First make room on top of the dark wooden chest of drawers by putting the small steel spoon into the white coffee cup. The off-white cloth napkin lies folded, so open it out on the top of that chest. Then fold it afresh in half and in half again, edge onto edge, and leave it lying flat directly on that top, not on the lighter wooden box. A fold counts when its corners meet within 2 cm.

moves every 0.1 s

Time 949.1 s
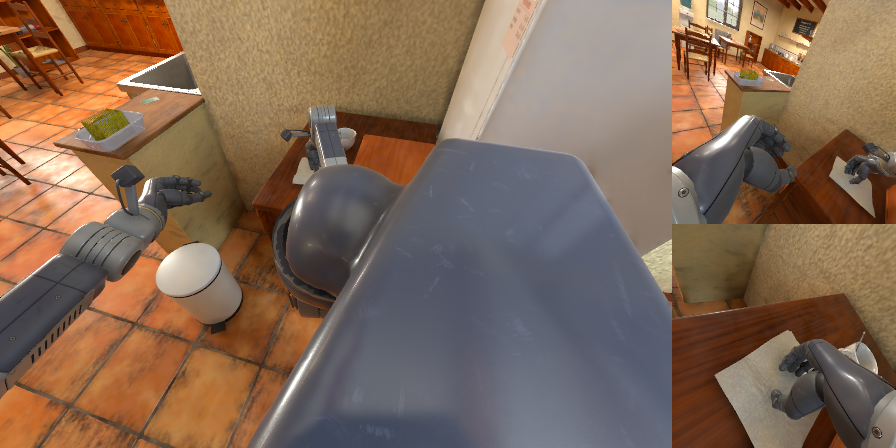C550 R480639431504599484472516595044t516522624i521578626m504583625r487583622l473585609e506606343 L423594354550550570579507439022t515472625i521434625m504435625r488434622l473432609e411556226

Rm500504501
Ri500507500l500502500
Ri500506499m500503500
hold
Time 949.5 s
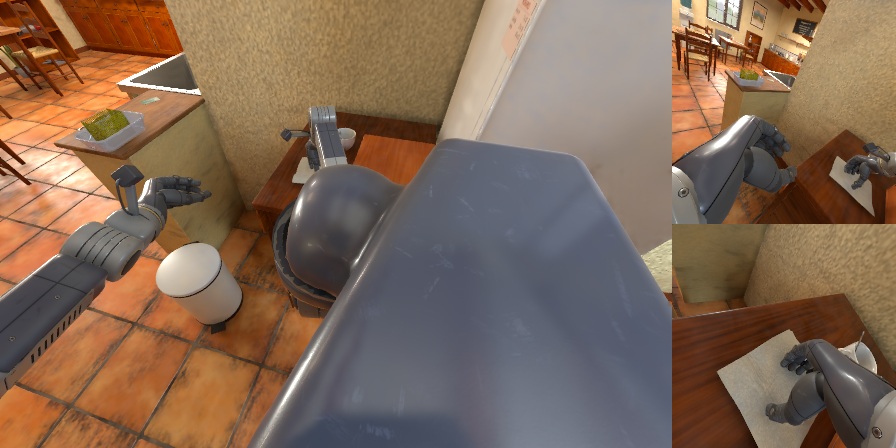C550 R480639431504599484472517595061t515509625i521584625m504585625r487585622l473587609e506606343 L423594355550550570579507439022t515472625i521434625m504435625r488434622l473432609e411556226

Ri500505500
R501501499
hold
Ri501504500
Rm500501501
R499502501
R497502504
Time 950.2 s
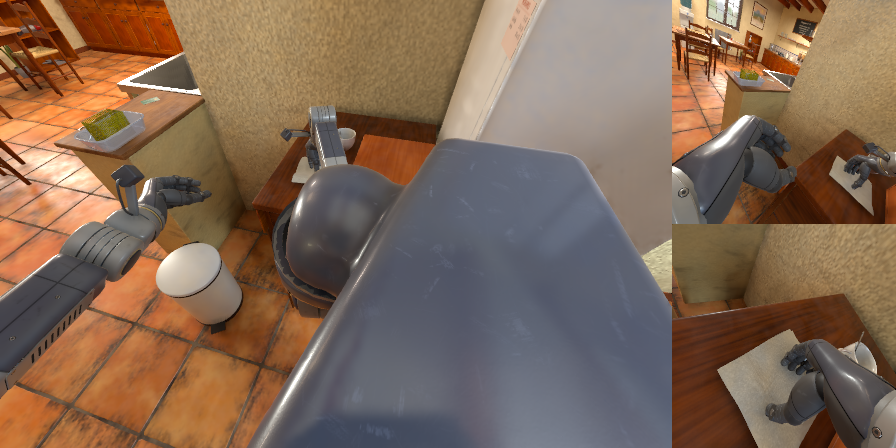C550 R480639432504599484472516595062t515509625i521586625m504586625r487585622l473588609e506605344 L423594355550550571579507439022t515472625i521434625m504435625r488434622l473432609e411555226

R495502507
R494502509i500503500
R494502509
R495502507
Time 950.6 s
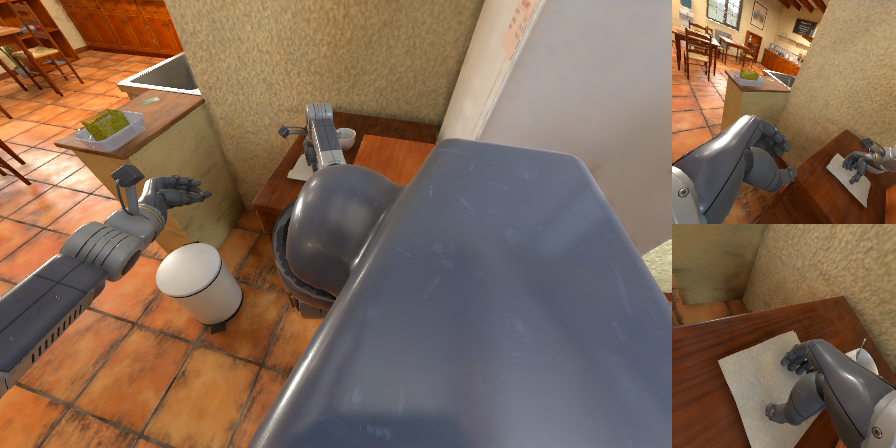C550 R477639436504599484472516595062t515509625i521586625m504585625r487585622l473588609e504602347 L423594355550550571579507439022t515472625i521434625m504435625r488434622l473432609e411556226

R496503505m500502500
R498503503
Ri501502500
hold
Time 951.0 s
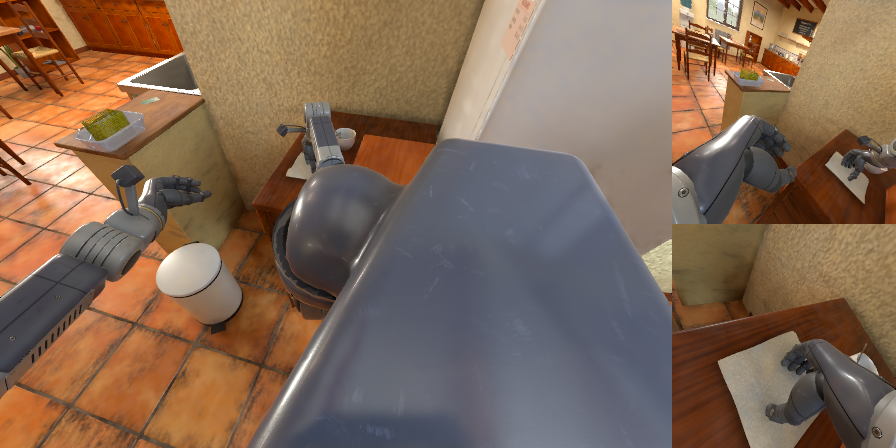C550 R476639438504599485472516595061t515509625i521585625m504585625r487585622l473588609e503599348 L423594355550550571579507439022t515472625i521434625m504435625r488434622l473432609e411556226

R500502498
hold
Rm500503501
Rt500495500i501508499m500508500r500506500l500502500
R500503499t500486500i501518499m500519500r500513500l499512496
R500503500500499500500i501519499m500521499r500513500
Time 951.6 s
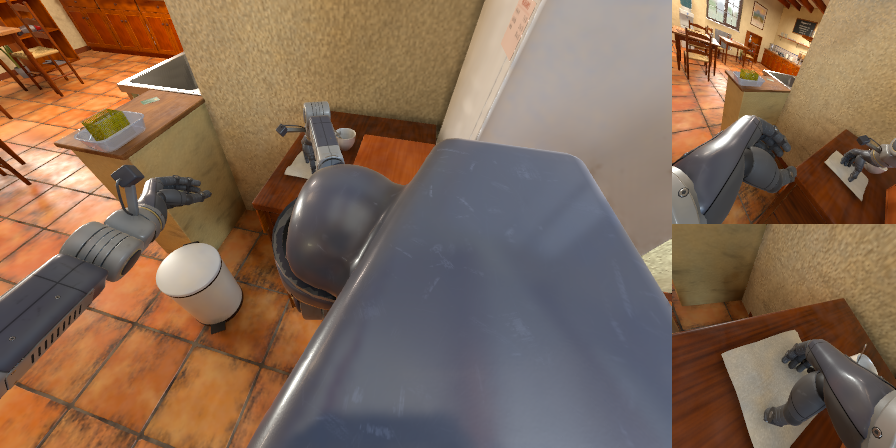C550 R476639438504599485472516595081t515499625i521597625m504594625r487595622l472595607e502599348 L423594355550550571579507439022t515472625i521434625m504435625r488434622l473432609e411556226

R499504503i501517498m500519499
R498505506500500500500i500508498m500514499
R497504509500500500500i500502499
R497504510500499501500i499493502
